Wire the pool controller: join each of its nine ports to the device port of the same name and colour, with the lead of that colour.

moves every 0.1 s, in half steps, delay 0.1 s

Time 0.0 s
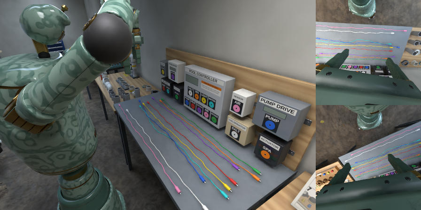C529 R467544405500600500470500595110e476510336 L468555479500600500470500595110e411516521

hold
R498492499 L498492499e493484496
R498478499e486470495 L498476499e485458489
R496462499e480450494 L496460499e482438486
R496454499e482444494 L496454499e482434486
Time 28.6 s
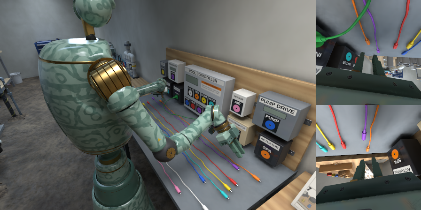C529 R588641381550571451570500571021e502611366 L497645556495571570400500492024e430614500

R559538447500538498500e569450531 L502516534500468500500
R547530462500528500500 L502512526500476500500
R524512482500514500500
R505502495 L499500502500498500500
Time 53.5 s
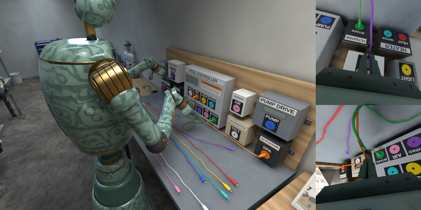C529 R554633449573568503496500600003e492615381 L515611559562571533453500588009e415601528

hold
L497500505
L502500508
L509500510
L511500512
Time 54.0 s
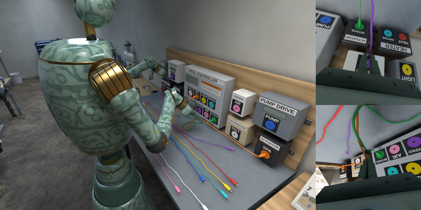C529 R554633449573568503496500600003e492615381 L516611559562571533453500588009e416601528

L516500515
L519500518
L521500518
hold
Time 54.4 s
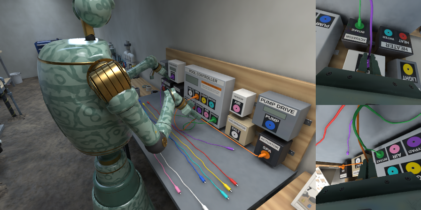C529 R553633448573568503496500600003e492615381 L517611559561572533453500588009e418600528

hold
L519504518
hold
L521504518501500494495
hold
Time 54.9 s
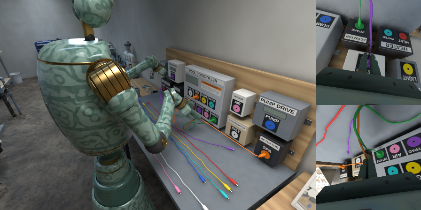C529 R553633448573568503496500600003e492615381 L517611559561572533453499588009e419600528

hold
hold
L519504518
L507502511
L495502503
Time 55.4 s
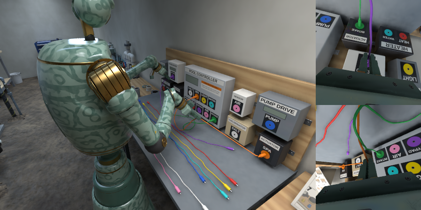C529 R553633448573568503496500600003e492615381 L517611559561572532454500589008e418600529

L492500502
hold
L494500501500500500500
hold
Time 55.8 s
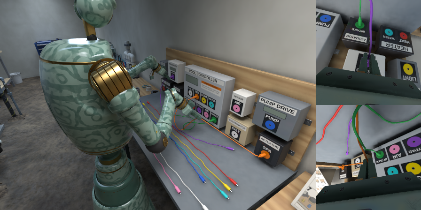C529 R554633449573568503496500600003e492615381 L517611559563571533453500588008e416601528

hold
L492500502500500500510
L492500502500500500508
hold
